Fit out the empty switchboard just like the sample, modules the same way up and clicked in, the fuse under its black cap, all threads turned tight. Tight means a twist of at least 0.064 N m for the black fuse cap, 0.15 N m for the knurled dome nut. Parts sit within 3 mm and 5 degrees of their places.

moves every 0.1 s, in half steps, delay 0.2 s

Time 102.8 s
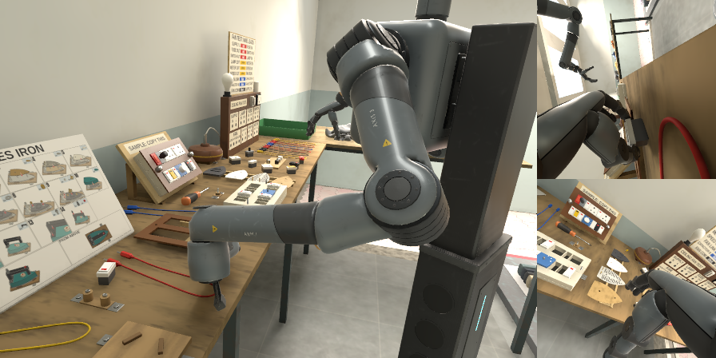C517 R557554592500600500412500547096t517487622i529606623m506607625r482607621e644546535 L472605440443550565432516428025t516483624i526428625m506455563r486457556e549537358

Lt500502500i500498500
Lt500502500i500498500
Lt501508500i501491500m500501504r500501503
Lt501508500i501490500m500501507r500501505
Li501491500m500501507r500502506
Lm500500506r500501506
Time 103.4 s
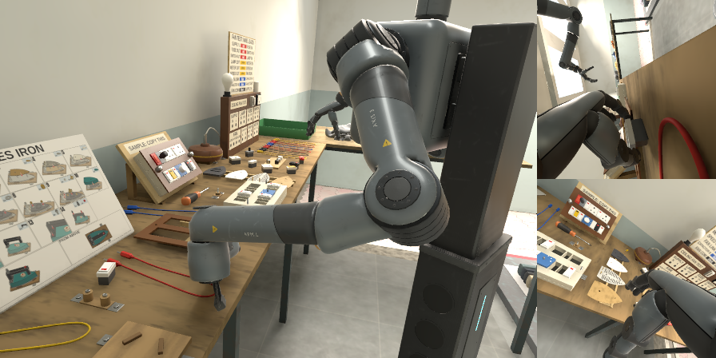C517 R557554592500600500412500547096t517487622i529606623m506607625r482607621e644546535 L472605440443551565432516428034t516489624i526421625m506456566r487459558e549537358

Lm500500504r500500505
Lm500500503
L501498499r500500502
L503494497
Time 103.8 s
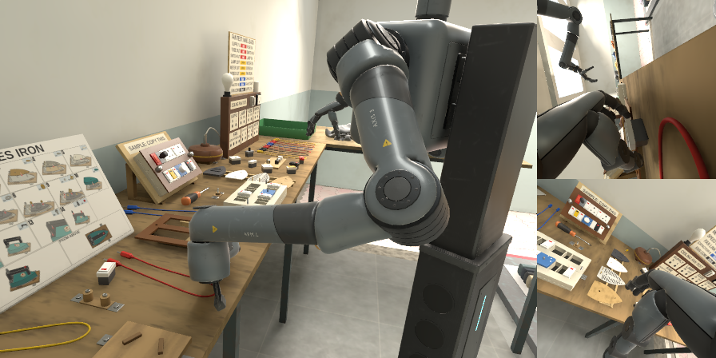C517 R557554592500600500412500547096t517487622i529606623m506607625r482607621e644546535 L472605440443551565432516428042t516494624i527415625m506456573r487460565e549537358

L507488493
L512482486
L515478484
L512476486
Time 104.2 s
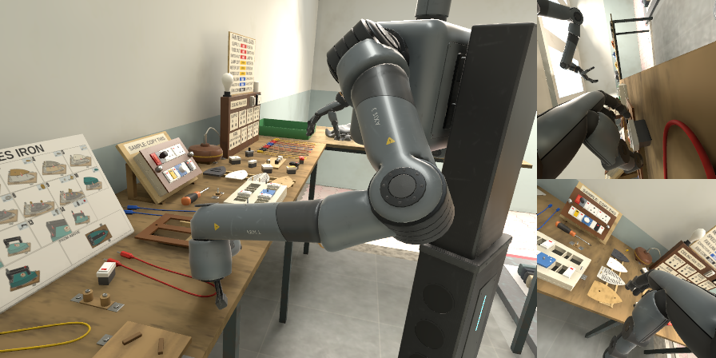C517 R557554592500600500412500547096t517487622i529606623m506607625r482607621e644546535 L473603439443551565432516428042t516494624i527414625m506456574r487460567e550536357

L507470490e523494498
L504462496e525496501
L501452499e524494502
L500444500e527496505
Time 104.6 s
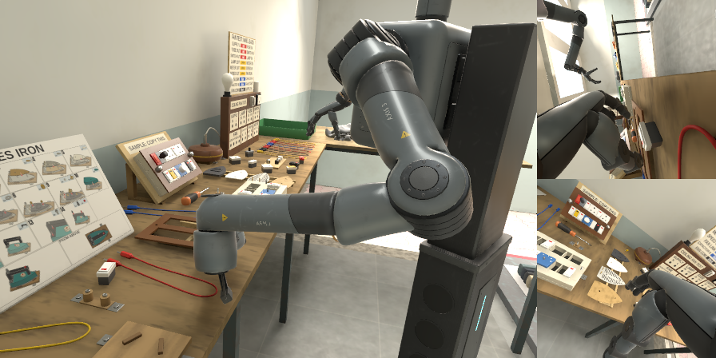C517 R557554592500600500412500547096t517487622i529606623m506607625r482607621e644546535 L475597436443551565432516428042t516494624i527414625m506456574r487460567e554533355

L500450500e522498504
L500466500e515500505
L500480500e510502505
hold
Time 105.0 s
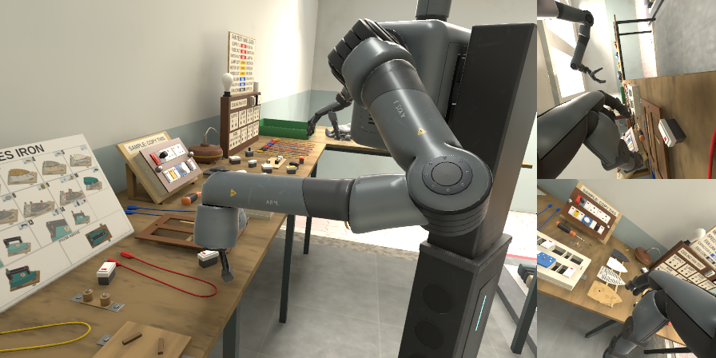C517 R558554592500600500412500547096t517487622i529606623m506607625r482607621e644546535 L476586436443551565432516428042t516494624i527414625m506456574r487460567e560532356

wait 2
Li500499500m500500501
Lt501504501i501494501m500499512
Lt501511500i501490500m500490531
Lt501516499i502484499m500462547
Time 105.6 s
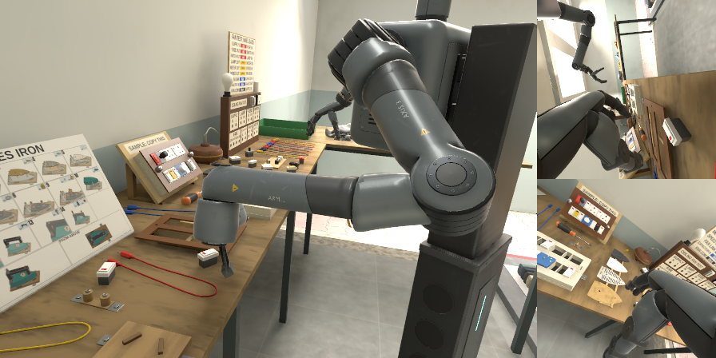C517 R557554592500600500412500547096t517487622i529606623m506607625r482607621e644546535 L476584436443551565432516428042t516494624i527414625m506456575r487460567e561532356

Lt500515498i501485498m500440538
Lm500454520
Lm500471502
Lm500487499
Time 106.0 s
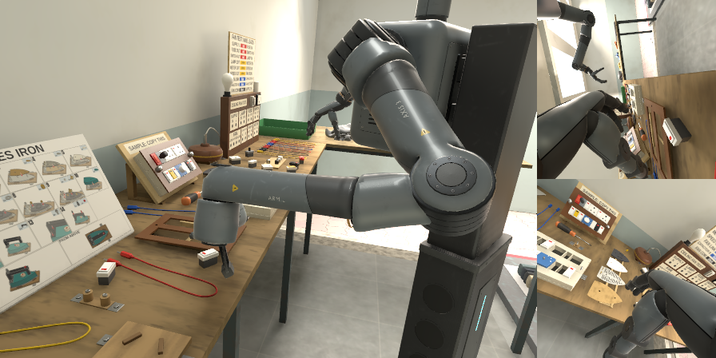C517 R557554592500600500412500547096t517487622i529606623m506607625r482607621e644546535 L476584436443550565432516428081t517509623i529397625m506425622r487460567e561532356

hold
L499500501496502496500t500495502i499505501m500508500
L497500503488502490500t500490502i499511501
L493502507471504478500t500490501i499510500
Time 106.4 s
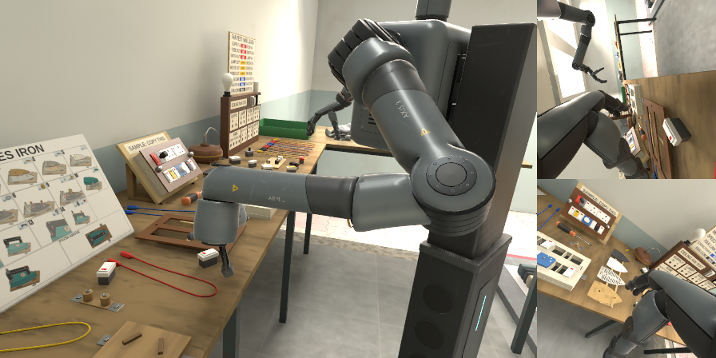C517 R558554592500600500412500547096t517487622i529606623m506607625r482607621e644546535 L476584436443550565432516428096t517513622i529396624m506394625r487460567e561532356

L487506512454510461500t500488501i499508499m500504500
L482510516440512449500t500492500i500500499m500504500
L481512520429512446500t500501500m500501500
L481516520429512449500t500501500i500503500m500505500r500500499
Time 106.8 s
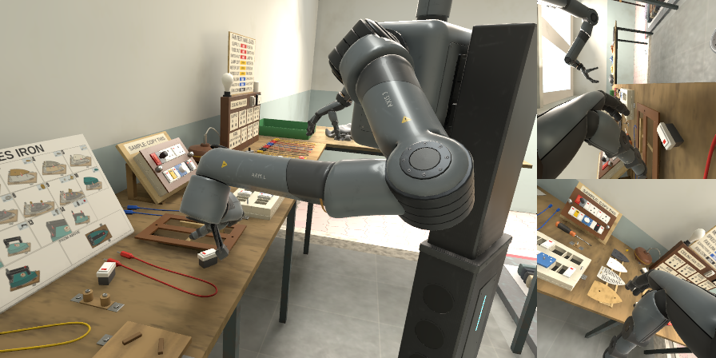C517 R558554592500600500412500547096t517487622i529606623m506607625r482607621e644546535 L475586437457572554431513429079t517502624i528408625m506405625r487460567e547526350

L482520516438510459500t500502499i500502500m500502500r500499500
L487520509456506473500r500499500
L493518504475502485500t500501499r500500501
L500514500490500493500t500498500
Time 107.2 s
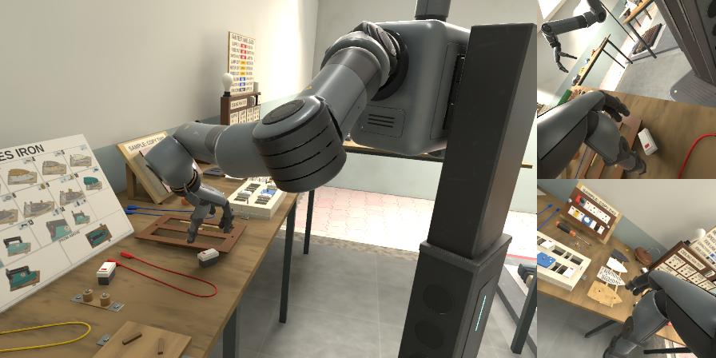C517 R557554592500600500412500547096t517487622i529606623m506607625r482607621e644546535 L472591439493599511427503431074t517500625i528410625m506409625r487460566e509518355

L501506499499500499500t500495501i500503500m500503500r500500499
Lt500499500i500500499m500499500r500500499
Lt500498500i500501500m500501500
Lt500492500i500504500m500504499r500500498
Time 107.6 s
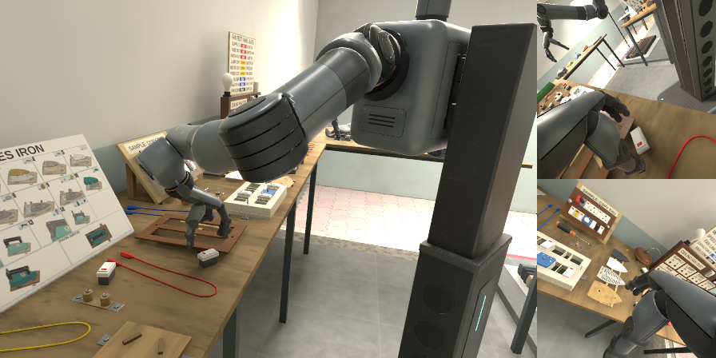C517 R558554592500600500412500547096t517487622i529606623m506607625r482607621e644546535 L471594439501600499427500432072t517498624i528410625m506410625r487460567e501519359

Lt500500499i500499500m500499499r500500501
Li500503500m500502500
L501506501t500499499i500505500m500505500
L501514501t500496500i499505500m500505500
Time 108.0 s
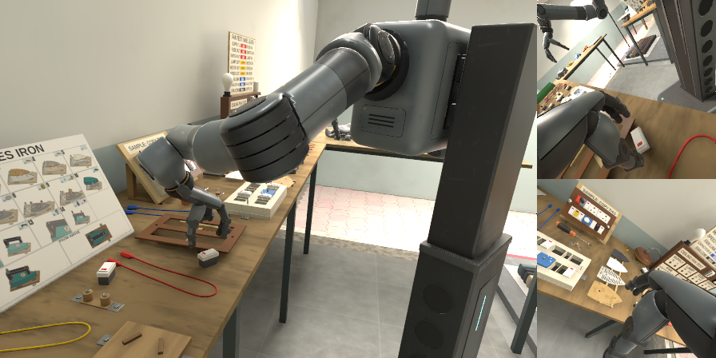C517 R557554592500600500412500547096t517487622i529606623m506607625r482607621e644546535 L471594439501600499427500432064t517493624i527413625m506412624r487459565e502519359

L501524501t500494500i500505500m500505500
L501534501t500494500i500505500m500505500
L501538501i500505500
L501536501t500495500i500505500m500505500
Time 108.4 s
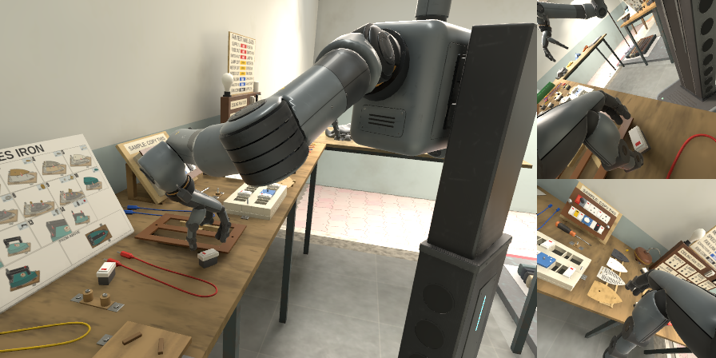C517 R557554592500600500412500547096t517487622i529606623m506607625r482607621e644546535 L472597440501600500427500432059t517492624i527417625m506416624r487459567e502520360

L501526501t500496500i500505500m500505500
L501516501t500496500i500505500m500505500
Lt500496500i500505500m500505500
Lt500496500i500505500m500504500
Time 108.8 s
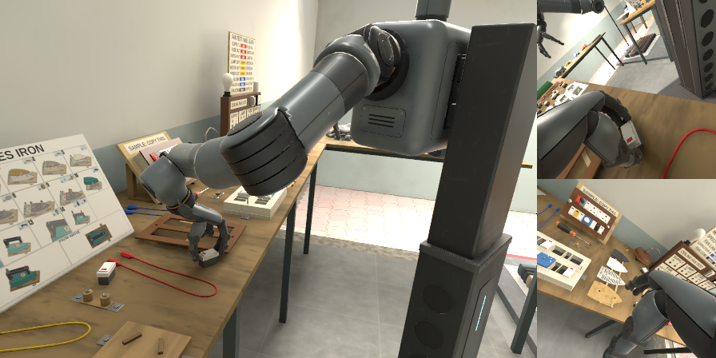C517 R557554592500600500412500547096t517487622i529606623m506607625r482607621e644546535 L472605440501600500427500432048t517486623i526423625m506422624r487459567e502524362

Lt500501500i500499500m500501500
Lt500493499i500503499m500502499r500500499
Lt501486498i500506499m500505499r500500497
Lt501480497i499509498m500508498
Lr500500497
L500498500t501481497i499511498m500510498r500500497
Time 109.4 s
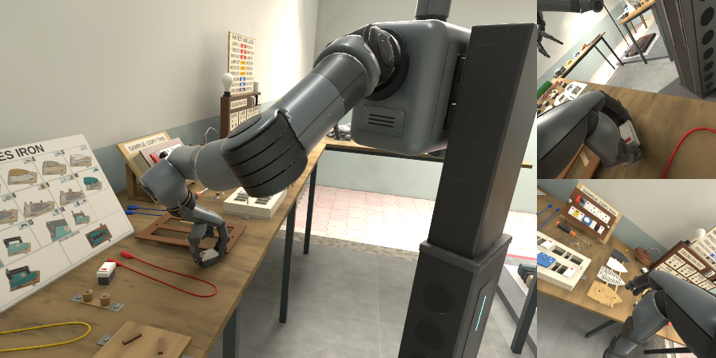C517 R557554592500600500412500547096t517487622i529606623m506607625r482607621e644546535 L472606440500600500427500432041t517484623i526426624m506426624r487459566e502525362

L500488500t502482497r500500497
L500474500r500500497
L500450500m500509497r500500497e496470487
L501428504e492462486
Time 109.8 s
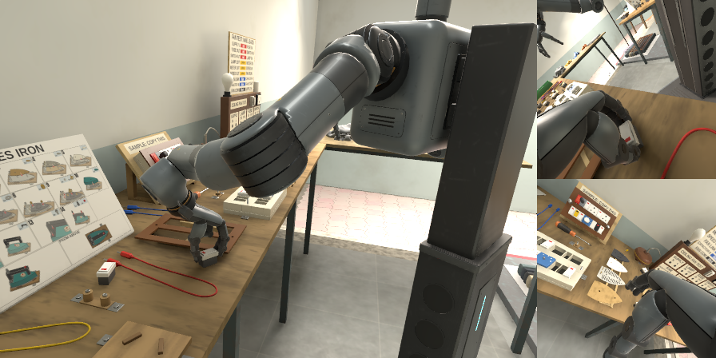C517 R557554592500600500412500547096t517487622i529606623m506607625r482607621e644546535 L472604440500600500427500432040t516483623i526427624m506426625r487459562e502524362

L505418526500506500500i499510498r500499497e482468498
L506420554500514500500
L508440588499524499500
L514462615500534497500r500499499
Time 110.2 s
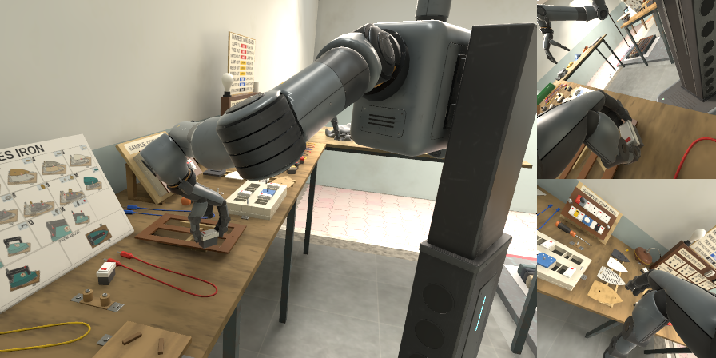C517 R558554592500600500412500547096t517487622i529606623m506607625r482607621e644546535 L472590442500600500425500433040t517483624i526427624m506427624r487459559e500517360

L520480628501538499500
L527494627500540500500
L533498625501540501500
L537496620503540500500
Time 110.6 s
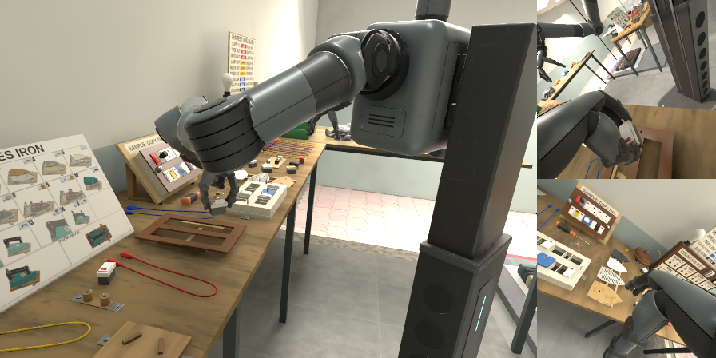C517 R557554592500600500412500547096t517487622i529606623m506607625r482607621e644546535 L475581465501600499412500453040t517483624i526427624m506427624r487458557e486522377

L543498615501540499500
L548498608501540501500
L552498601501540501500
L556500593501538501500
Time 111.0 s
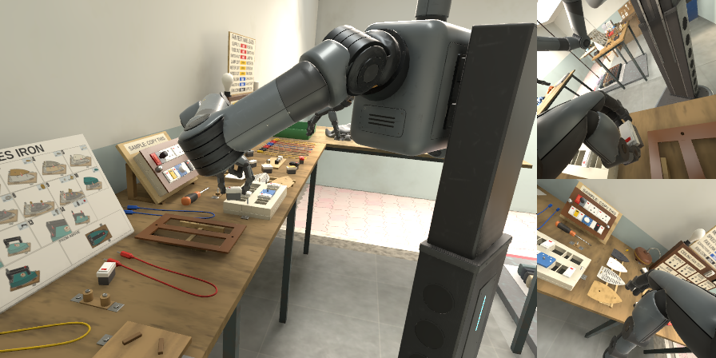C517 R558554592500600500412500547096t517487622i529606623m506607625r482607621e644546535 L483581492501600499402501483040t517483624i526427624m506427624r486458557e478532406

L557510583503536500500
L555522572501534499500
L542536551500526500500
L526542531501516501500
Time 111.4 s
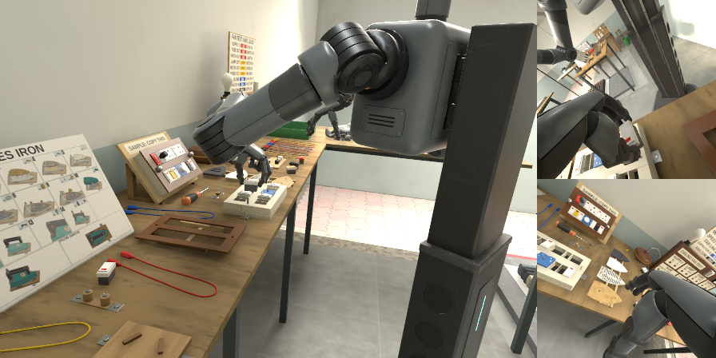C517 R558554592500600500412500547096t517487622i529606623m506607625r482607621e644546535 L495582513500600499401500513040t517483624i526427624m506427624r486458557e480533433

L514536512
L504522502
L500510497
L500502500
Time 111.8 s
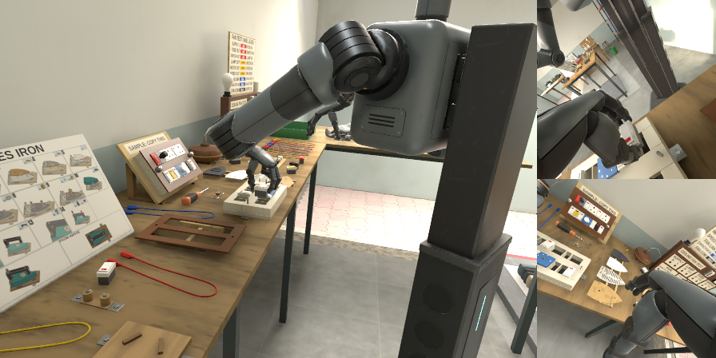C517 R558554592500600500412500547096t517487622i529606623m506607625r482607621e644546535 L502590521500600499404500526040t517483624i526427624m506427624r486458557e484534444

hold
hold
L500502500
L499506499
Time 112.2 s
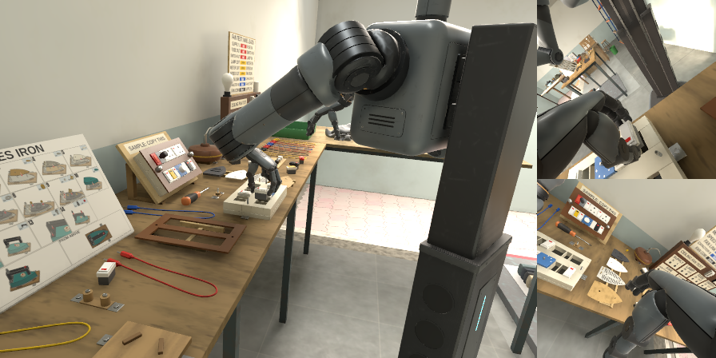C517 R557554592500600500412500547096t517487622i529606623m506607625r482607621e644546535 L502591521500600499403500526040t517483624i526427624m506427624r486458557e485535444

L499512501500500497500
L497514503
L499510501500502497500
L500506500
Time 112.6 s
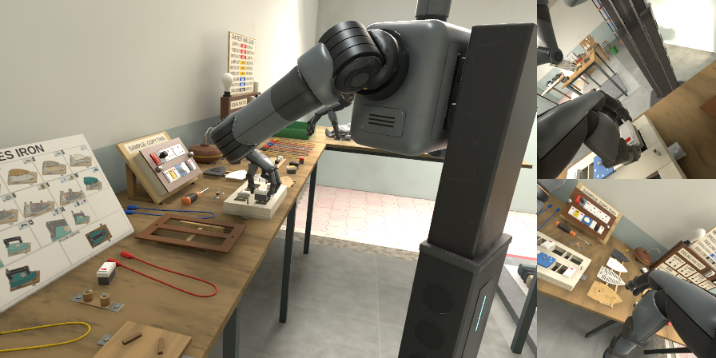C517 R557554592500600500412500547096t517487622i529606623m506607625r482607621e644546535 L502593521501600499403501526040t517483624i526427624m506427624r486458557e485535445

hold
L500500500
L500502500
L500504500
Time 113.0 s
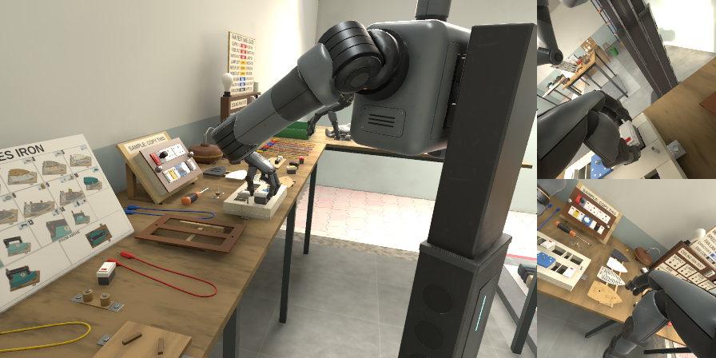C517 R557554592500600500412500547096t517487622i529606623m506607625r482607621e644546535 L502595521502600499404502527040t517483624i526427624m506427624r486458557e486535445

L500506500
L500510500
L500510500
L500506500
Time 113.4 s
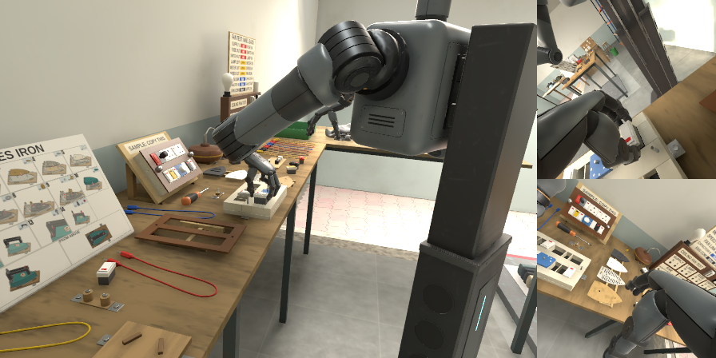C517 R557554592500600500412500547096t517487622i529606623m506607625r482607621e644546535 L502596521502600499404502527040t517483624i526427624m506427624r486458557e486535446

hold
hold
L500504500t502485498i499507499m500507498
L500508500t501495500i500502500m500502500
L500510500t500501500i500499500m500499500
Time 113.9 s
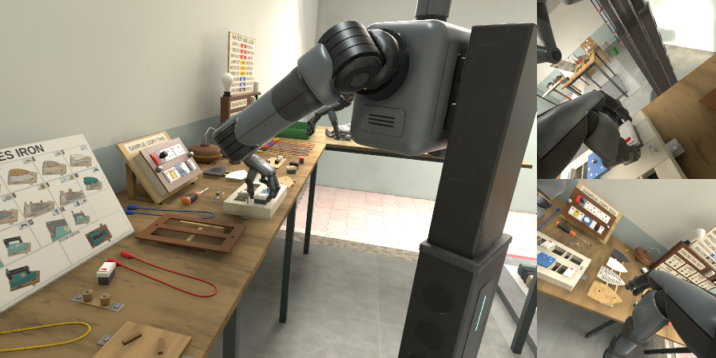C517 R557554592500600500412500547096t517487622i529606623m506607625r482607621e644546535 L502597521502600499404502527040t517483624i526427624m506427624r486458557e486536446

L500512500t500501500i500499500
Lt500502500i500498500m500498500
L500500500t500502500i500497500m500497500
L500484500t500505500i501493500m500493500r500501501
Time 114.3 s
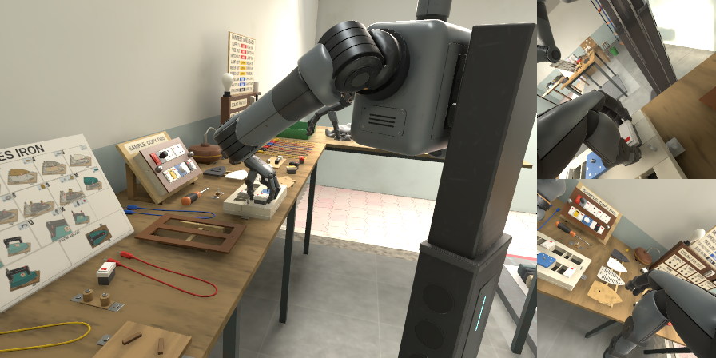C517 R558554592500600500412500547096t517487622i529606623m506607625r482607621e644546535 L502598521502600499404502527043t517485624i526426625m506426625r486458557e487536446

L501472499t500510500i501489500m500489500r500501505
L507468496t500511500i501486500m500486500r500502506
L516474494500500497500i501490500m500490500r500502506
L530484491497500494500r500501505
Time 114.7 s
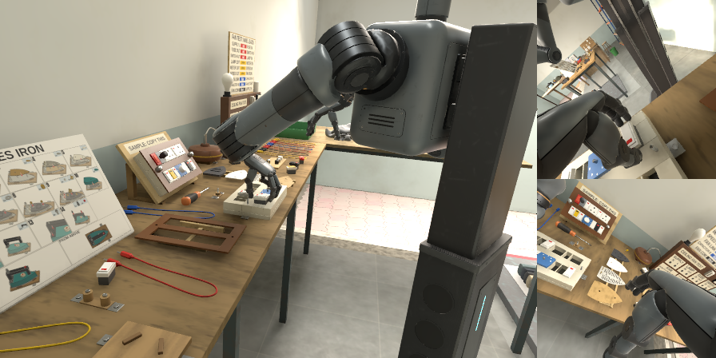C517 R557554592500600500412500547096t517487622i529606623m506607625r482607621e644546535 L502596521502600499404502527054t517490624i527419625m506419625r487458558e486536446

L539492489497500494500
L537498490500500494500
L526502493500500494500r500500501
L514510495
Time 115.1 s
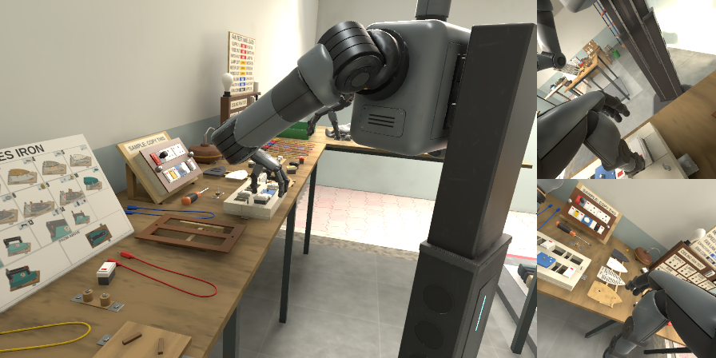C517 R557554592500600500412500547096t517487622i529606623m506607625r482607621e644546535 L508592520505600498404505527072t517498624i528410625m506409625r487460565e486537443

L506520497r500500501
L501530499t500498500
L500532500
L499534499t499497500
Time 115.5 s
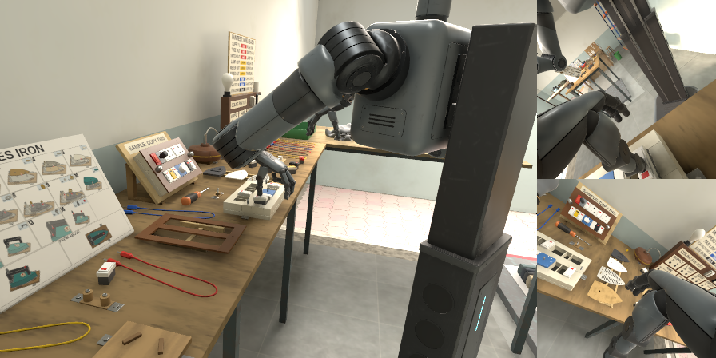C517 R558554592500600500412500547096t517487622i529606623m506607625r482607621e644546535 L512594518507600499404507527074t517500623i528410625m506409625r487460566e487538442

L497534500t498496500
Lt498495501
hold
Lt497496501
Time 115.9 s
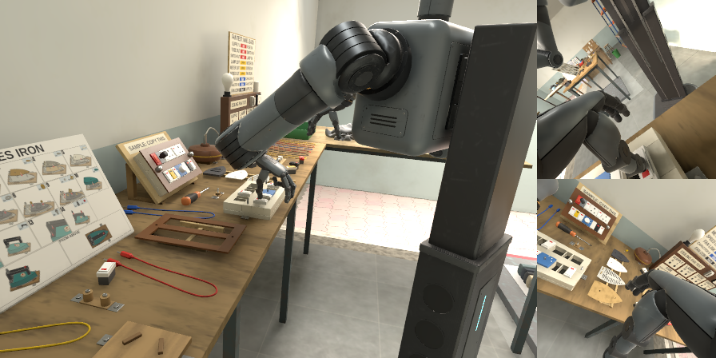C517 R558554591500600500412500547096t517487622i529606623m506607625r482607621e644546535 L512596519504600500404504527073t519499623i528410625m506409625r487460567e488539443

Lt496496501
L497522497
L496512498t496495500
L497496500t496495500
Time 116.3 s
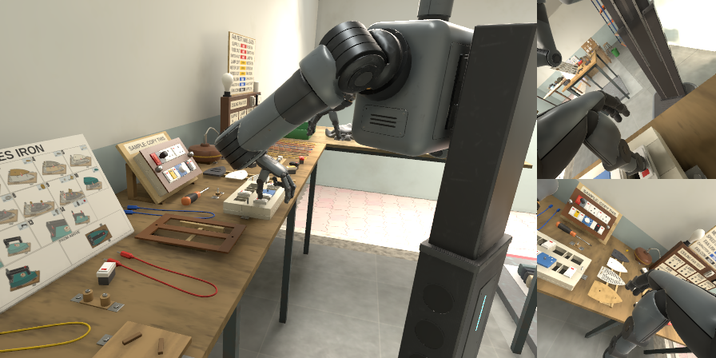C517 R558554591500600500412500547096t517487622i529606623m506607625r482607621e644546535 L512596519503600500404503527073t518499624i528410625m506409625r487460567e488539442

L497466500498500491500
L493436498497498494500t499499500
L476430489500492497500t502502500
L451442477500482500500t503503500
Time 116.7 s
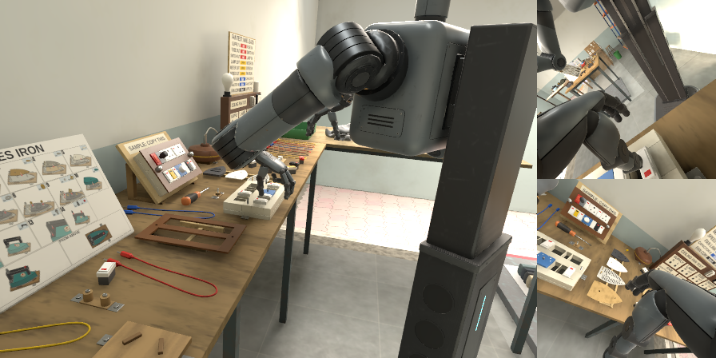C517 R557555592500600500412500547096t517487622i529606623m506607625r482607621e644546535 L511591519506600499404506526068t514494624i528410625m506409625r487460567e487539442

L419466463500470500500t502503500
L393488452500460500500
L384500441500454500500
L387500436499452501500
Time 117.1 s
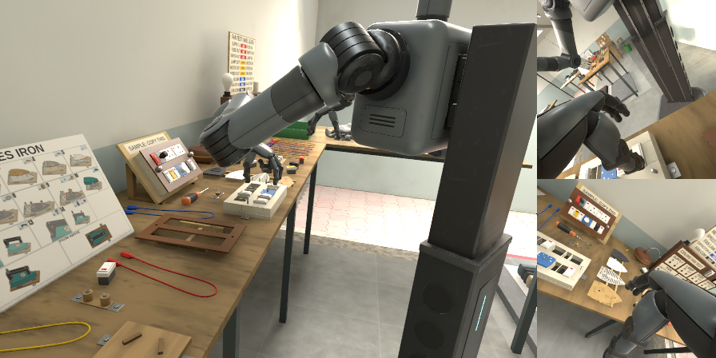C517 R558554592500600500412500547096t517487622i529606623m506607625r482607621e644546535 L498580513506600500401506509071t517497624i528409625m506409625r487460567e481535434

L391500432499452501500e485480416
L397500429499452501500
L401500425499452501500
L407502422500454503500
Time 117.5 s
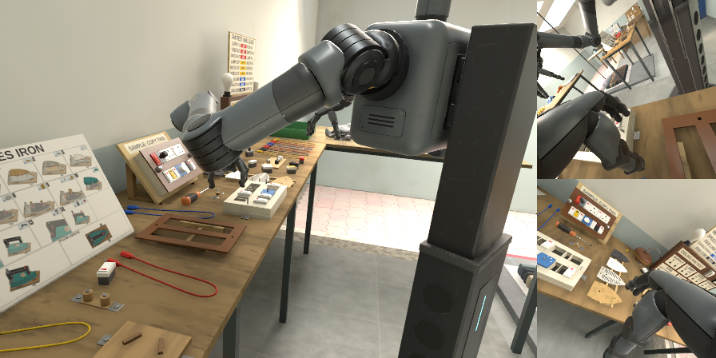C517 R557554592500600500412500547096t517487622i529606623m506607625r482607621e644546535 L473580498506600502404506472072t517497624i528409625m506409625r487460567e477532414

L411502418500454503500
L417500413497452503500
L423500410497452503500
L429500408499452501500
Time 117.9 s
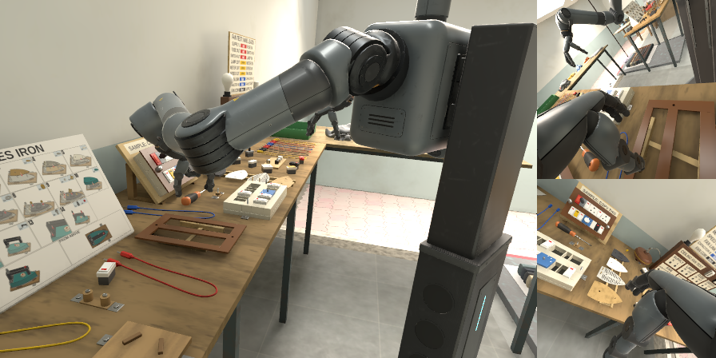C517 R557554592500600500412500547096t517487622i529606623m506607625r482607621e644546535 L452580480503600503421504439072t517497624i528409625m506409625r487460567e478528397

L433500404499452501500
L436502401499452501500e525470436
L442502396499454501500
L448500393499454501500
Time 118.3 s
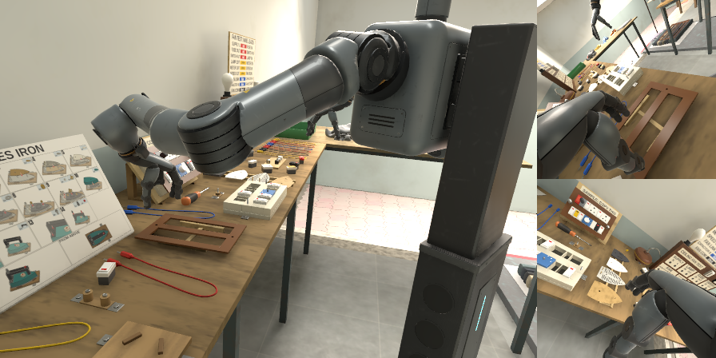C517 R557554592500600500412500547096t517487622i529606623m506607625r482607621e644546535 L437580460502600502449503414072t517497624i528409625m506409625r487460567e483523381

L454504390497452500500
L459508388497454500500
L467522400497460500500
L477538418497468500500
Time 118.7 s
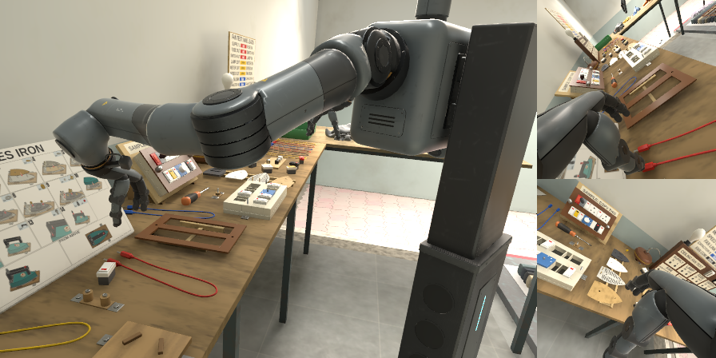C517 R557554592500600500412500547096t517487622i529606623m506607625r482607621e644546535 L425581435501600502483502401072t517497624i528409625m506409625r487460567e491518368

L487548450499478501500
L494552476499490501500e506512500
L498540491
L500524500499500501500
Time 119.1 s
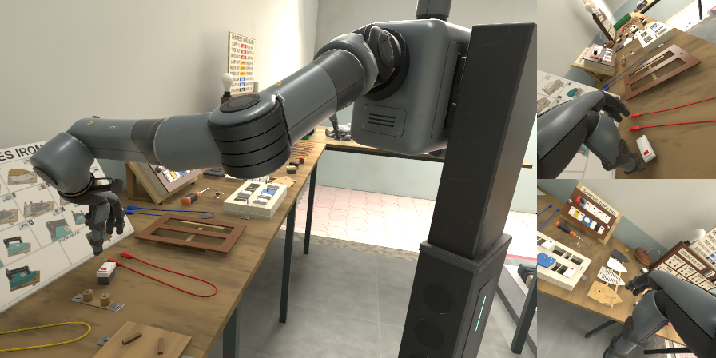C517 R557554592500600500412500547096t517487622i529606623m506607625r482607621e644546535 L421590420501600501504501400072t517497624i528409625m506409625r487460567e497519363

L501512501
hold
hold
hold
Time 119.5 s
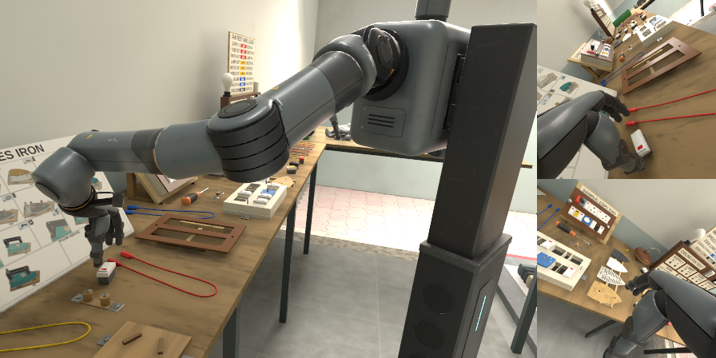C517 R557554592500600500412500547096t517487622i529606623m506607625r482607621e644546535 L420594420500600500505500400072t517497624i528409625m506409625r487460567e497520364

L500506500t500498500i500503500m500503500
L500514497t500496500i500505500m500505500
L500524497m500505500
L500534497t500496500i500505500m500505500
L500538497t500496500i500505500m500505500
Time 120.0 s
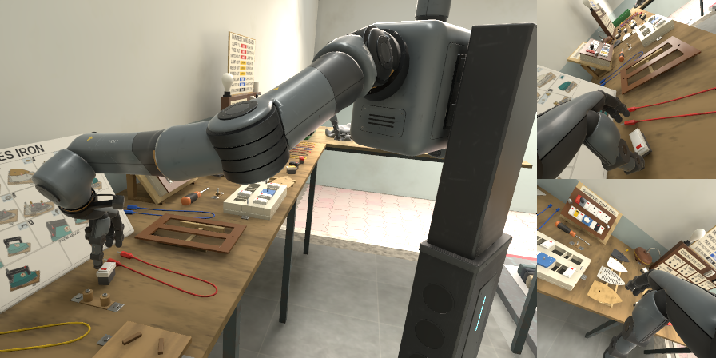C517 R558554592500600500412500547096t517487622i529606623m506607625r482607621e644546535 L421596419500600500505500400068t517496624i527412625m506412625r487460567e497521364

L500536497t500496500i500505500m500505500
L500524500500498500500t500496500i500505500m500505500
L500514500t500496500i500505500m500505500
L500504500500500500500t500496500i500505500m500505500
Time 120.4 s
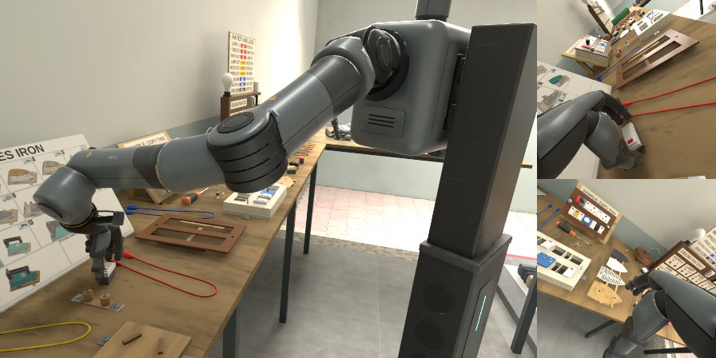C517 R557554592500600500412500547096t517487622i529606623m506607625r482607621e644546535 L420604419500600500505500400057t517491624i527418625m506418625r487460567e496525367

Lt500496500i500505500m500505500
Lt500496500i500505500m500505500
Lt500496500i500505500m500505500
Lt500496500i500505500m500505500
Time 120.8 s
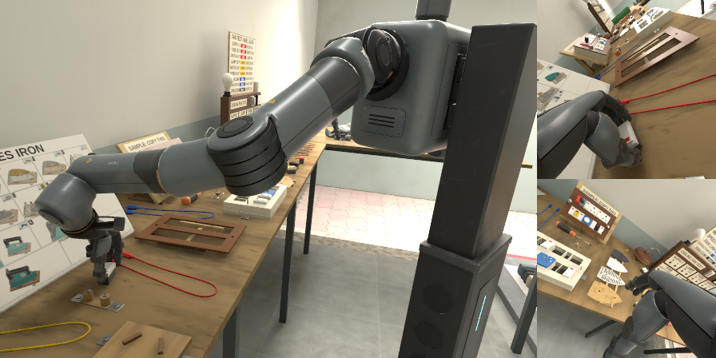C517 R558554592500600500412500547096t517487622i529606623m506607625r482607621e644546535 L421606419501600500505500400047t517487624i526424625m506424625r487460567e496526368

Lt500497500i500501500m500501500
Lt501490498i500504499m500503498r500500498
L500498500t501482497i500506498m500506497r500500497
L500486500t501481496i499509498m500508497
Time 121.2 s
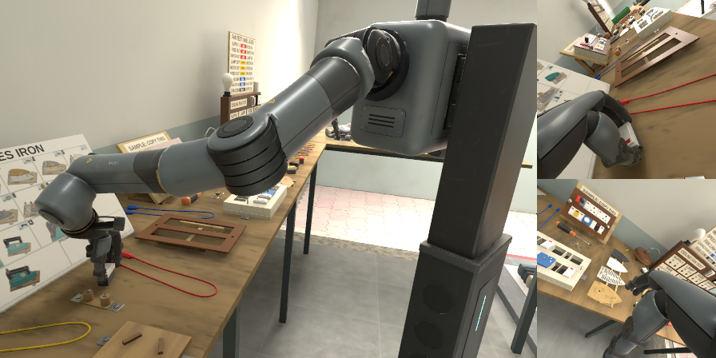C517 R557554592500600500412500547096t517487622i529606623m506607625r482607621e644546535 L420605419501600500505500400042t517486624i526427625m506427625r487460567e496526368

L500470500t501481497i499510498m500510498r500500497
L500446500r500500497
L501426499
L506412500r500500497e505452471
